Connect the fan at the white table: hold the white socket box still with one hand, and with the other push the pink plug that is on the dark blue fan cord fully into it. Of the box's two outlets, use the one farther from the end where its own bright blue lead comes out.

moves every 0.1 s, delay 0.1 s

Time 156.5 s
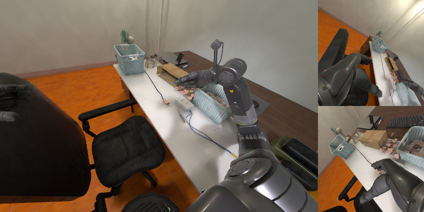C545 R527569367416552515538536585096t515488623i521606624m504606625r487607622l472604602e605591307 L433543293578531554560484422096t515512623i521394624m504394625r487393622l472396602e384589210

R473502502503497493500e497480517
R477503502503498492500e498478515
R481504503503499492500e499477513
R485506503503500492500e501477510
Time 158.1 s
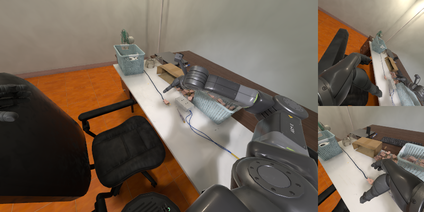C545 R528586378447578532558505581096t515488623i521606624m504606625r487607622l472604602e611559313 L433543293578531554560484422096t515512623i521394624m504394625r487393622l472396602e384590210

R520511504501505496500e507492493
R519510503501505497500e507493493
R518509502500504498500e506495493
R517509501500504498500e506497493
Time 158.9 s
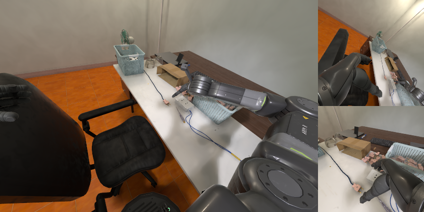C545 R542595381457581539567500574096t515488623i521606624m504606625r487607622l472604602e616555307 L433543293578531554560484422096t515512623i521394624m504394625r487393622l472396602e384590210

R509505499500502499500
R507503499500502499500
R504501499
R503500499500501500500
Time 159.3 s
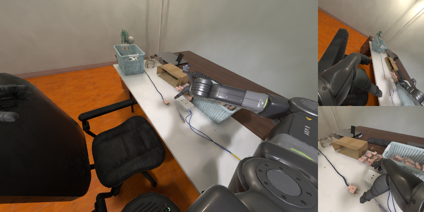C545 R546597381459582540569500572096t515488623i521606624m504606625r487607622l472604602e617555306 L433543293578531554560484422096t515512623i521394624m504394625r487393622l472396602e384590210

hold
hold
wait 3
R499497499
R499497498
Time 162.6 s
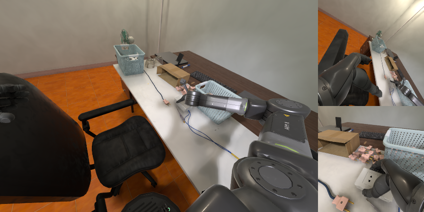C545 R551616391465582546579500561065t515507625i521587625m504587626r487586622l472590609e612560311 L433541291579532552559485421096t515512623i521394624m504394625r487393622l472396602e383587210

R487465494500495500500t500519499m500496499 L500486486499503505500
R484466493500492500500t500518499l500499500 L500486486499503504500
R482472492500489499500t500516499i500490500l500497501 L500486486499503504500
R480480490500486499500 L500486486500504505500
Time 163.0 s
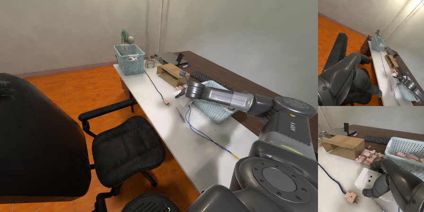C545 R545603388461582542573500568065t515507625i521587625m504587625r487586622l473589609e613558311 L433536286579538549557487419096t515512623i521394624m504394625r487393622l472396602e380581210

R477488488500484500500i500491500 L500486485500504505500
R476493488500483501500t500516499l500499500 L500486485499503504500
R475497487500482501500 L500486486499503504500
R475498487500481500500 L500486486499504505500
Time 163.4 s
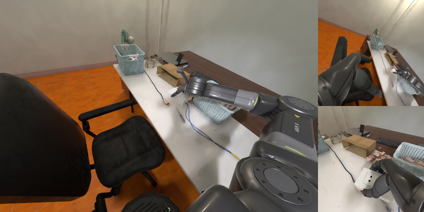C545 R535599383452582532555500584065t515507625i521587625m504587625r487586622l472588609e614557310 L433531280578544544553490416096t515512623i521394624m504394625r487393622l472396602e378574209

R475498487500481500500m500497500 L500486486499504505500
R474498487500481500500t500515499 L500486486499503504500
R474498487500481500500 L500486486500503504500
R474498488500482500500 L500486486500504504500
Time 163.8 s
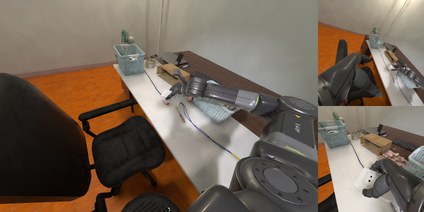C545 R522599377445582515526500597065t515507625i521587625m504587625r487586622l472587609e613558311 L433525274577551539549493413096t515512623i521394624m504394625r487393622l472396602e377568210

R474498488500482500500 L500486485499504504500
R475498488500482500500 L501488487499503504500
R475498487500481501500e493499507 L501490489500502504500
R474498487500481501500 L500492492500502503500
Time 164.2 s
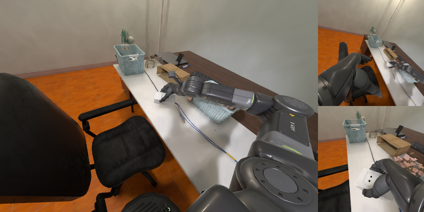C545 R512599372443582501502500600065t515507625i521587625m504587625r487586622l472587609e611558314 L433521269576555535546495411096t515512623i521394624m504394625r487393622l472396602e376562210

R475499488501482500500 L500495494
R479506490500484500500 L500497497
R484512492500486500500
R490521495500489500500
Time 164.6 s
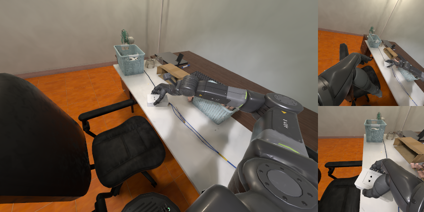C545 R502601367444582486477500597065t515507625i521587625m504587625r487586622l472587609e607560317 L433519267575556534545495411096t515512623i521394624m504394625r487393622l472396602e376561210

R495527497500492500500
R498529498500494500500
R500528499500495500500
R500523499
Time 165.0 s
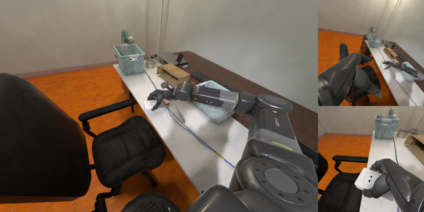C545 R500613366446582480465500594065t515507625i521587625m504587625r487586622l472587609e605564319 L433519267575556534545495411096t515512623i521394624m504394625r487393622l472396602e376561210

R500516499501498500500
R501509500
R501504499500500500500t500511500i500493500r500498500
R500501499t500504500i500498500m500499500r500499500
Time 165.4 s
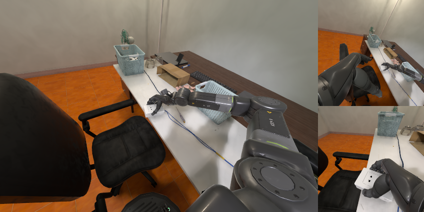C545 R500620366447582479463500593065t515507625i521587625m504587625r487586622l473587609e604565319 L433519267575556534544495411096t515512623i521394624m504394625r487393622l472396602e376561210

Rt500499500i500501500m500501500r500501500l500501500
Rt500499500i500502500m500502500r500502500l500502500
Rt500499500i500502500m500503500r500503500l500502500
Rt500498500i500503500m500503500r500503500l501499500
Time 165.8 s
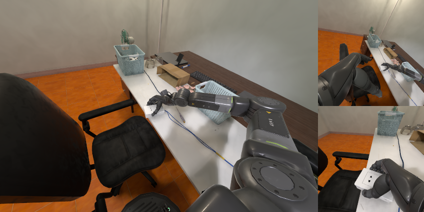C545 R500620366447582479463500593069t515505625i521589625m504589625r487587622l472590609e604565319 L433519267575556534545495411096t515512623i521394624m504394625r487393622l472396602e376561210

Rt500494500i500505500m500506500r500507500l500506498
Rt500490500i500509500m500509500r500510500l499511496
Rt500492500i500507500m500507500l499510496
Rl500504498
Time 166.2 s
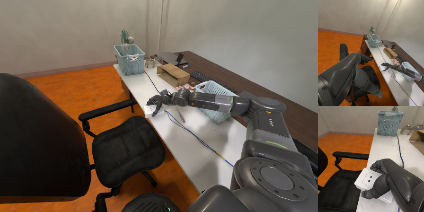C545 R500620366447582479463500593087t515495625i521598625m504598626r487597622l472598605e604565319 L433519267575556534545495411096t515512623i521394624m504394625r487393622l472396602e376561210

hold
hold
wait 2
L501499497
L501498497
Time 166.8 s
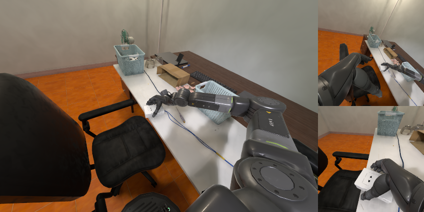C545 R500620366447582479463500593089t515494625i521599625m504598626r487599622l473599605e604565319 L433519267575556534544495411096t515512623i521394624m504394625r487393622l472396602e376561210

hold
hold
hold
R500494499
R500488499
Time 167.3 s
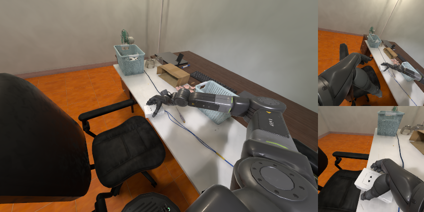C545 R500620366447582479463500593089t515494625i521599625m504598626r487599622l473599605e604565319 L433519267575556534544495411096t515512623i521394624m504394625r487393622l472396602e376561210

R501480499500501499500
R502475500500502498500t500498500i500502500m500503500r500503500l500502499
R504474502500504497500
R506476503499507495500i500502500
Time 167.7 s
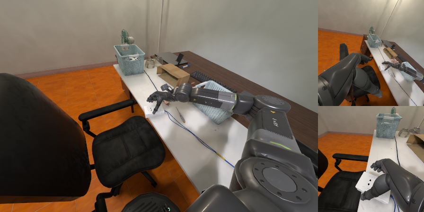C545 R501610367448583480466501594093t515493624i521601625m504600626r487601622l473600604e605563319 L433519267575556534544495411096t515512623i521394624m504394625r487393622l472396602e376561210

R508482505498509492500
R509487507497512490500
R510491508497513489500
R511491509498514488500e490494509
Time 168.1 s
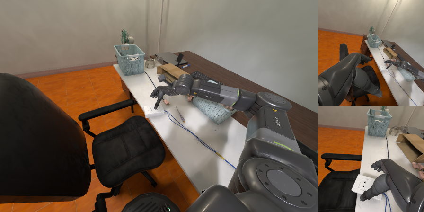C545 R505605370457589485483508598094t515492624i521601625m504601626r487601622l473601604e603561321 L433519267575556534544495411096t515512623i521394624m504394625r487393622l472396602e376561210

R511492508498514488500
R511492508498514488500
R511492508498513489500
R511492509498513489500
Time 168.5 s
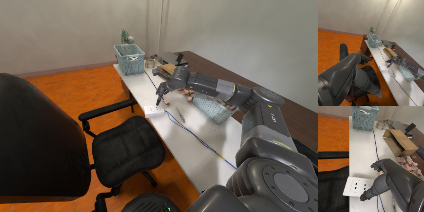C545 R511602375472595490508513599094t515493624i521601625m504601626r487601622l473601604e598559325 L433519267575556534544495411096t515512623i521394624m504394625r487393622l472396602e376561210

R510492508497514488500
R510492508497514488500
R511492509498514488500
R511493509498513488500
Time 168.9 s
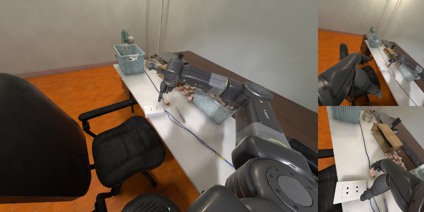C545 R516599378485598490528514595094t515493624i521601625m504601626r487601622l473601604e590557329 L433519267575556534544495411096t515512623i521394624m504394625r487393622l472396602e376561210

R511493509498513489500
R511493509498513489500
R511492509498514488500
R510492509498514488500
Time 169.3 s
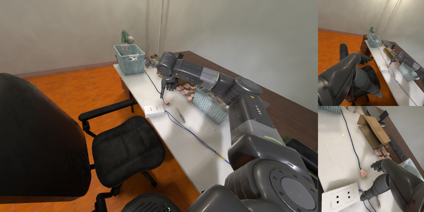C545 R521597383499599489549510587094t515493624i521601625m504601626r487601622l473601604e581555334 L433519267575556534545495411096t515512623i521394624m504394625r487393622l472396602e376561210

R510493509498514489500e477489508
R511494508497513489500e480485506
R510493507498512490500e481485505
R508494507499510491500e482487504
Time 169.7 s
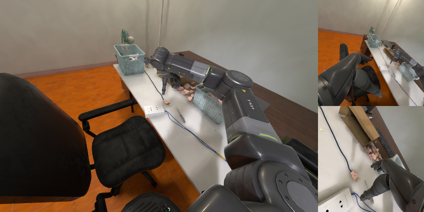C545 R526594386513598484566504575094t515493624i521601625m504601626r487601622l473601604e573550336 L433519267575556534545495411096t515512623i521394624m504394625r487393622l472396602e376560210

R506495505499507494500e485488503
R504496503499505496500e491493501
Re494496501
hold
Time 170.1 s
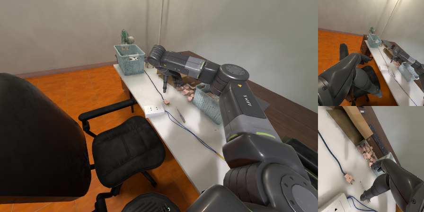C545 R528593388518597481572500569094t515493624i521601625m504601626r487601622l473601604e568546337 L433519267575556534544495411096t515512623i521394624m504394625r487393622l472396602e376561210

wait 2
R501499499
hold
Ri499501500m500494500r500499500
Rt500498499i497502499m500471493r500481499l500492503
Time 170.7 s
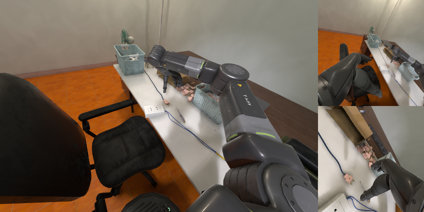C545 R528593388518597481572500569093t515493624i521602625m504600626r487601622l473601604e569546337 L433519267575556534544495411096t515512623i521394624m504394625r487393622l472396602e376561210

Rt500496499i496503499m501449472r501451483l503466504
Rt500496499i496503499m502452457r502443459l506442485
Rt500497499m500472461r503461447l506448457
Rm500490475r501486461l501473455
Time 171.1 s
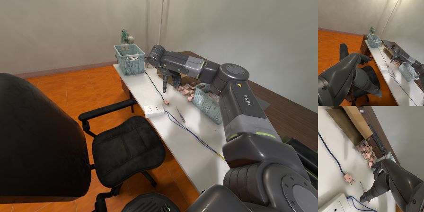C545 R528593388518597481572500569071t515489623i517603625m505546586r489542584l477543591e569546337 L433519267575556534544495411096t515512623i521394624m504394625r487393622l472396602e376561210

Ri498502499l501496471
Rt500499500i499502499m501500495r500500495
hold
Rl501500498
Rm500500499
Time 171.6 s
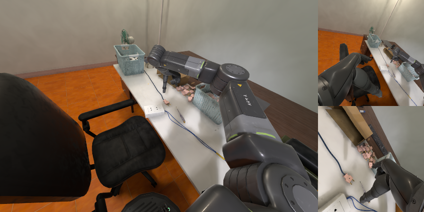C545 R528593388518597481572500569071t515488623i515603625m506544575r490540566l478539561e569546337 L433519267575556534544495411096t515512623i521394624m504394625r487393622l472396602e376561210

Rl501500498
R500500499 L500500499
R500506500e498508502 L500506500499500500500e498505500
R500516500499500499500e499520505 L499515501e496512499
R500525500e500528507 L498523502e494520499
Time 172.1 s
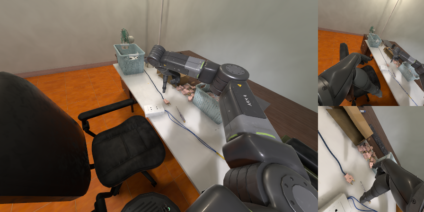C545 R529594387518596481572500569071t515488623i515603625m506544574r490540566l479539560e569547337 L434519266575557534544494411096t515512623i521394624m504394625r487393622l472396602e376560208

R500527500e502525507 L499525502e493523499
R500525500e503520506 L500525499e493523500
R501520499e504517506 L502522497e494521503
R501513498e504515505 L503515496e494516506
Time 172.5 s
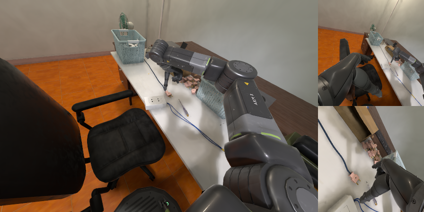C548 R534592380518596480573500569071t515488623i515603625m506544574r490540566l479539560e576544331 L438518260575557533544494410096t515512623i521394624m504394625r487393622l472396602e378557202

R502503498501500501500e504510504 L503505495e495507508
R501497498 L502499496
L502498497501500500500
L501499498
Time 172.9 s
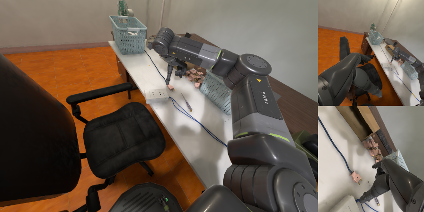C550 R537587376517597481573500569071t515488623i515603625m506544574r490540566l479539560e580540328 L441513255575556534544495410096t515512623i521394624m504394625r487393622l472396602e378552201

hold
Rt500501500i500499500
Rt500506502i500494501
R500499500499500499500t500511501i500489500
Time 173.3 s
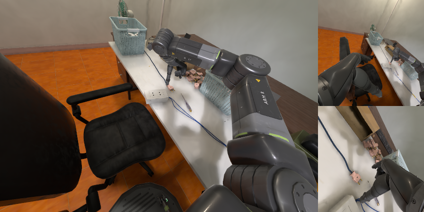C550 R537588376518597481573500569067t515489623i515598626m506544574r490540566l479539560e579540329 L441513256575556534544495410096t515512623i521394624m504394625r487393622l472396602e378553201

R500500500498501498500t500515501e492495502
R499500501496502497500e488492502
R498501501495502496500t500510500i500494499
R498501502494502495500t500512500i500489500e482493503
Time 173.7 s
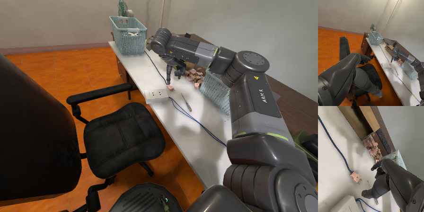C550 R537588377521595475574501567047t515504624i515589625m506544574r490540566l479539560e575538330 L441513256575556534544495410096t515512623i521394624m504394625r487393622l472396602e378553201

R499502502494503495500t500512500i500487500e480491503
R499500503494503495500t500510500i500494500
R499501502494502495500t500502500i500496500e480494502
R499502502494502495500t500502500e477492502
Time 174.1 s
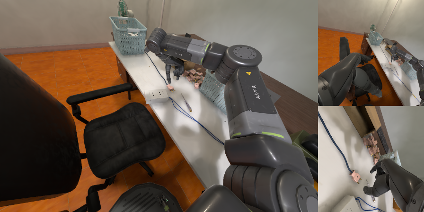C550 R536589377527590465577501564030t515516625i515578625m506544574r490540566l479539560e567535331 L441513256575556534544495410096t515512623i521394624m504394625r487393622l472396602e378553201

R498500502494503495500t500499500i500498500
R498501502494503495500t500508499i500491499m500500498r500500499l500500498e475498502
R499502502494502495500t500502500i500498500m500499500r501500500l500500499
R499501502494502495500t500509499i500492499m500500499r500500499l500500499e475499500
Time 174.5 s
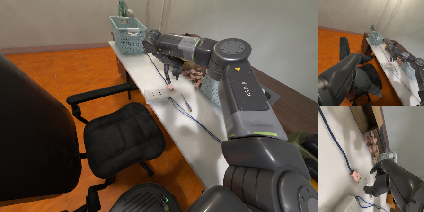C550 R536589378532584456580501561023t515520624i515572625m506544573r490540565l479539559e558533331 L441513255575556534544495410096t515512623i521394624m504394625r487393622l472396602e378553201

R499502502494502495500t500497500i500504500m500500501r500500501l500500501
R499501502494502495500e472501499
R500504501495502495500
R499504502496502496500
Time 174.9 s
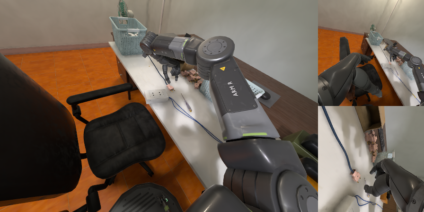C550 R535590379537577448582500558026t515518624i515575625m506544574r490540566l478539560e547534331 L441513255575556534544495410096t515512623i521394624m504394625r487393622l472396602e378553201

R500508500497502497500e484511500
R500512500e488509500
R501513500
R501512499
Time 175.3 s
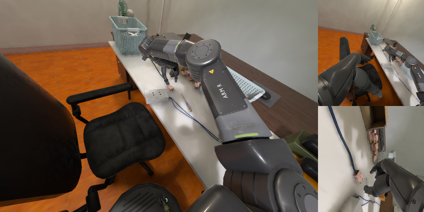C550 R535595379538574445583500556027t515517624i515576625m506544574r490540566l478539560e543537331 L441513255575556534544495410096t515512623i521394624m504394625r487393622l472396602e378552201

R501510499
R501506499500500500500
R500502499
hold
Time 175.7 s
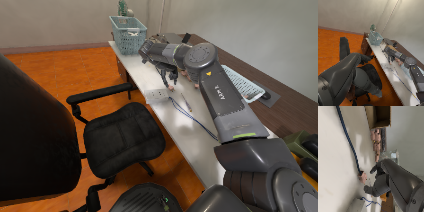C550 R535598379538574445583499556027t515517624i515576625m506544574r490540566l478539560e542539331 L441513255575556534544495410096t515512623i521394624m504394625r487393622l472396602e378552201

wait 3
R502500499
hold
R502499499
hold
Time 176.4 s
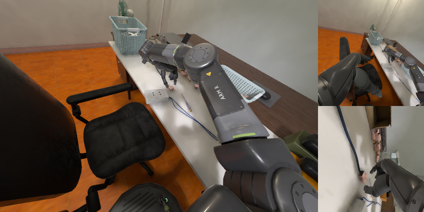C550 R535598379538574445583500556027t515517624i515576625m506544574r490540566l478539560e543539331 L441513255575556534544495410096t515512623i521394624m504394625r487393622l472396602e378552201

R501499499
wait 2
R501500499
R501502499
R501503499
R501504499
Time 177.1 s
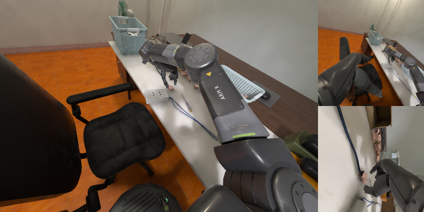C550 R536600379538574445583499556027t515517624i515576625m506544574r490540566l478539560e543540331 L441513255575556534544495410096t515512623i521394624m504394625r487393622l472396602e378552201

R501504499
R501504499
R501503500
R501503500
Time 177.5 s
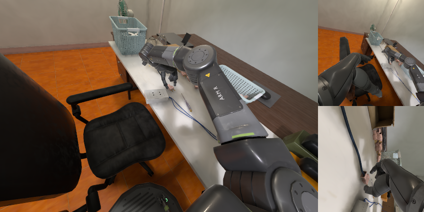C550 R536602379538574445583499556027t515517624i515576625m506544574r490540566l478539560e542541331 L441513255575556534544495410096t515512623i521394624m504394625r487393622l472396602e378552201

R501503499
R500503499
R501504499
R501504499
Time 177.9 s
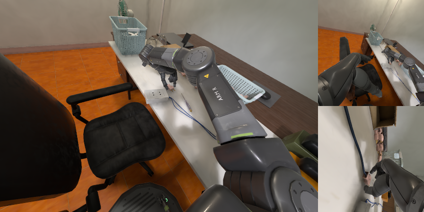C550 R536603380538574445583499556027t515517624i515576625m506544574r490540566l478539560e542542332 L441513255575556534544495410096t515512623i521394624m504394625r487393622l472396602e378552201

R501504499
R501499499
Ri500500501
hold
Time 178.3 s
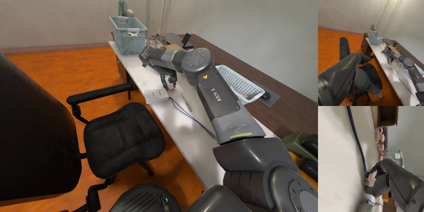C550 R536604380538574445583500556027t515517624i515576625m506544574r490540566l478539560e542543332 L441513255576556534544495410096t515512623i521394624m504394625r487393622l472396602e378553201

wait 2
Rt501501501
R500499499
R500498499
R501497499
R501497499t501500500
